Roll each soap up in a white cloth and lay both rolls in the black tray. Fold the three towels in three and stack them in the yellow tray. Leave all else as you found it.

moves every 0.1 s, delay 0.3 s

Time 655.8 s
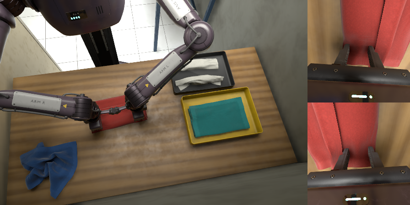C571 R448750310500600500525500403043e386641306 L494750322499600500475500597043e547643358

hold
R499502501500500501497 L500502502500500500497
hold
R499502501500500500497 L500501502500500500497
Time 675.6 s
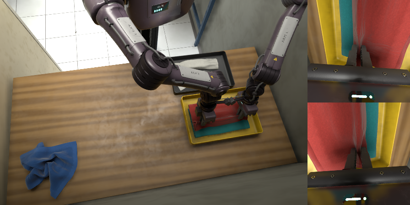C571 R572743310506595471517470406011e507634322 L618743318505595470483530594009e632632396

R499503500511500502500 L501504500511500502500
R499503499511500502504 L500504500511500502500
R499503500510500502500 L501504500511500501500
R499503500509500502500 L501504501510500501500
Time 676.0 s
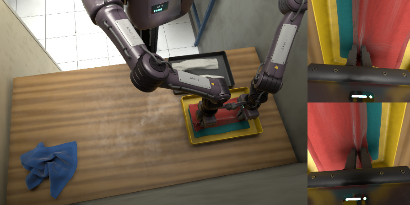C571 R572744309503599485517485403011e506636322 L618744317502599485483515597009e627632388

R499502500506500502500 L500503501507500501500
R499501501503500501500 L500503502504500500500
R498501501502500500500
hold
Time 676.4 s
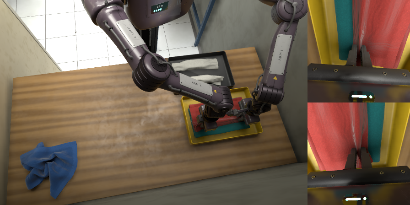C571 R572745309500600498517498402010e508639324 L618745316500600498483502598008e621634381

L500502502
hold
hold
hold
hold
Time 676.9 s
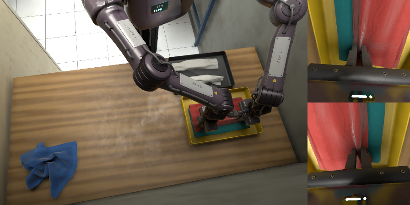C571 R572745309501600500517500402010e508639324 L618745316500600499483501599008e620634380

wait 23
R499502500500500500539 L501503502501500500540
R499502497 L501503499501500500540
R499501494 L501502495501500500540
R500501492 L502502493500500499540
R500501493 L502503493500500499527
R500500495 L501502495
R499500496 L500501497
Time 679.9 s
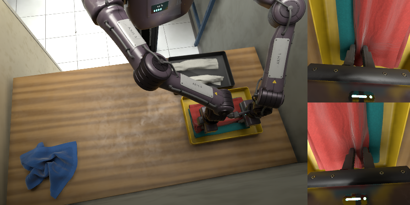C571 R572745307501600500517500402025e509639324 L618745315499600500483500598023e618635378

L501500498
R498501499 L500501499
R498502500 L500502500
hold
